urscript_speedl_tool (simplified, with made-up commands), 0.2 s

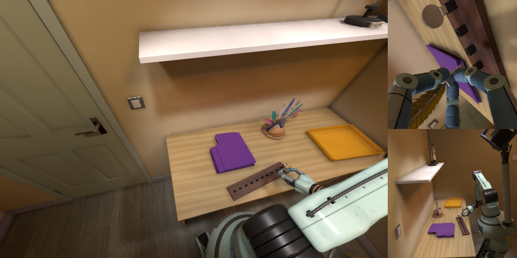R 482 745 332, -38 52 76, -66 43 -62, 9, tips 0 -13 146, 10 5 145, -11 7 145. Base. Camera 834, 0 76 66, 100 0 0

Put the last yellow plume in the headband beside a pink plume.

speedl(in_tool([-0.005, -0.002, -0.023, 0.00, 0.00, 0.00]), a=5)
rq_move(255)
set_thumb([0.000, 0.000, 0.000])
set_index([0.000, 0.000, 0.000])
set_middle([0.000, 0.000, 0.000])
set_base([0.000, 0.000, 0.00])
